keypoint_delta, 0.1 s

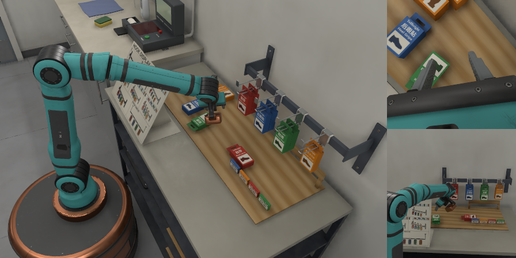R 121 926 1123, 22 82 53, 97 -22 -5, 64. Base. Camera 1031, 2 69 73, 100 -3 0

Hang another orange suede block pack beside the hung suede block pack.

R504494601467522433465532480 B500500500
